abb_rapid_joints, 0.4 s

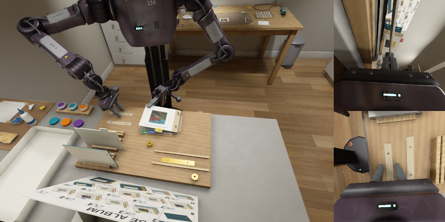R joints 83 66 -109 119 -51 -5 -121, 390 -185 37, 7 34 -94, 98 -20 0, 33. L joints 15 37 -93 103 55 6 -55, 391 -27 63, 80 -59 5, 3 13 99, 2. Torso joints 792. Base. Camera 984 96 663, -68 -4 -73, 2 100 -8
T_ROB_R: MoveAbsJ [82.6,66.0,-108.6,118.6,-50.9,-4.8,-120.9], vmax, fine, tool0;
T_ROB_R: g_MoveTo 33.2;
T_ROB_L: MoveAbsJ [15.4,37.1,-92.6,102.8,55.0,6.3,-54.7], vmax, fine, tool0;
T_ROB_L: g_MoveTo 1.7;
Set_torso [792.1];
Set_base [0.0,0.0,0.0];

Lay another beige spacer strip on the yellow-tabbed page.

T_ROB_R: MoveAbsJ [82.4,66.0,-108.7,118.3,-50.7,-4.7,-121.1], vmax, fine, tool0;
T_ROB_R: g_MoveTo 2.6;
T_ROB_L: MoveAbsJ [15.4,36.9,-92.7,102.5,55.2,6.7,-54.8], vmax, fine, tool0;
T_ROB_L: g_MoveTo 31.6;
